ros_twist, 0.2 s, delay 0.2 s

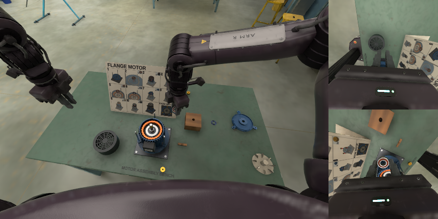R 458 -64 1002, 0 -1 -100, -95 -32 0, 34. L 442 348 1082, 0 0 -100, 98 -20 0, 12. Base. Camera 128 -1 1480, 57 -2 -82, -3 -100 0

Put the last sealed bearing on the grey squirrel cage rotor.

right_twist: {linear: {x: -0.102, y: 0.191, z: 0.024}, angular: {x: 0.00, y: 0.00, z: 0.00}}
right_gripper: {position: 0.029}
left_twist: {linear: {x: 0.000, y: 0.000, z: 0.000}, angular: {x: 0.00, y: 0.00, z: 0.00}}
left_gripper: {position: 0.012}
cmd_vel: {linear: {x: 0.000, y: 0.000}, angular: {z: 0.00}}
